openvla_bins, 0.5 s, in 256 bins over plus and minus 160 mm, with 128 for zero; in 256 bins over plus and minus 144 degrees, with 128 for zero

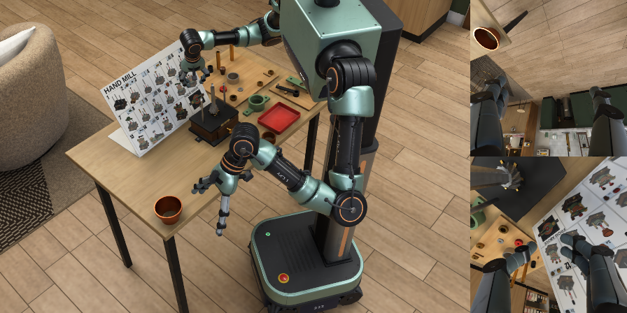R -161 -298 1936, -3 47 88, -99 13 -10, 36, tips 0 -27 146, 12 26 147, -12 26 147. L -69 139 1287, -39 75 53, 41 66 -63, 126, tips 0 75 145, 12 -74 147, -12 -74 147. Base. Camera 1382, -2 -69 -73

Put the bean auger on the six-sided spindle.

183 107 193 125 138 139 72 128 128 128 128 128 128 128 128 128 128 128 128 128 128 128 255 128 128 128 128 128 128 128 128 128 128 128 128
